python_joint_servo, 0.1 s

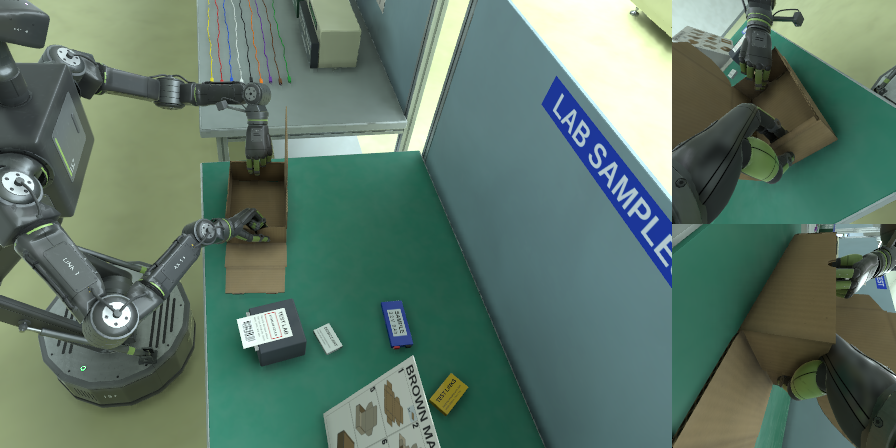R joints 53 45 -77 108 17 -33 -10, 540 -98 27, 77 -9 -63, 16 99 5, 0, tips 9 40 123, 24 49 125, 7 51 124, -10 43 56, -22 42 51. L joints 50 28 -36 77 82 -90 -61, 515 142 52, 1 -4 -100, 3 100 -3, 3, tips 15 -36 121, 22 -54 124, 5 -54 124, -10 -43 55, -22 -42 51. Torso joints 379. Base. Camera 532 -945 1117, 15 62 -77, 99 -12 10
right.servo_j([0.916, 0.794, -1.349, 1.891, 0.305, -0.576, -0.178])
right.gripper.move(0.000)
right.move_thumb(0.009, 0.040, 0.123)
right.move_index(0.024, 0.049, 0.125)
right.move_middle(0.007, 0.051, 0.124)
right.move_ring(-0.010, 0.043, 0.056)
right.move_little(-0.022, 0.042, 0.051)
left.servo_j([0.876, 0.491, -0.628, 1.344, 1.433, -1.568, -1.069])
left.gripper.move(0.003)
left.move_thumb(0.015, -0.036, 0.121)
left.move_index(0.022, -0.054, 0.124)
left.move_middle(0.005, -0.054, 0.124)
left.move_ring(-0.010, -0.043, 0.055)
left.move_little(-0.022, -0.042, 0.051)
torso.move(0.379)
base.move(0.000, 0.000, 0.000)

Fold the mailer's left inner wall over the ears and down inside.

right.servo_j([0.893, 0.789, -1.351, 1.873, 0.274, -0.564, -0.178])
right.move_thumb(0.021, 0.082, 0.098)
right.move_index(0.017, 0.027, 0.114)
right.move_middle(0.004, 0.034, 0.113)
right.move_little(-0.021, 0.042, 0.050)
left.servo_j([0.895, 0.480, -0.656, 1.334, 1.404, -1.582, -1.056])
left.gripper.move(0.000)
left.move_thumb(0.020, -0.070, 0.102)
left.move_index(0.019, -0.036, 0.115)
left.move_middle(0.005, -0.039, 0.114)
left.move_ring(-0.011, -0.043, 0.055)
base.move(0.000, 0.000, 0.001)
